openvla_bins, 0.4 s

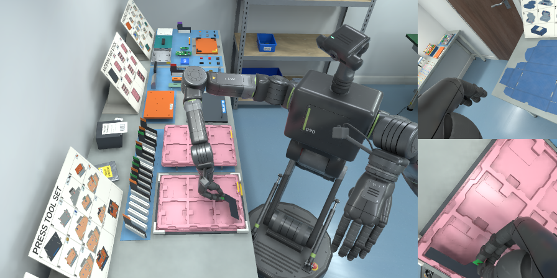R 46 216 1260, 72 50 48, -69 56 46, 0, tips 15 42 124, 23 53 125, 6 54 125, -10 43 56, -22 42 51. L 293 192 709, -4 74 67, 53 -56 64, 96, tips 15 12 123, 21 -106 124, 4 -106 125, -13 -107 122, -28 -104 102. Base. Camera 1095, 4 -74 -67

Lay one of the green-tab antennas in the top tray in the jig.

130 130 130 130 131 127 0 128 128 128 128 128 128 128 128 128 128 128 128 128 128 128 128 128 128 128 128 128 255 128 128 128 128 128 128 128 128 128 128 128 128 128 128 128 128 128 128
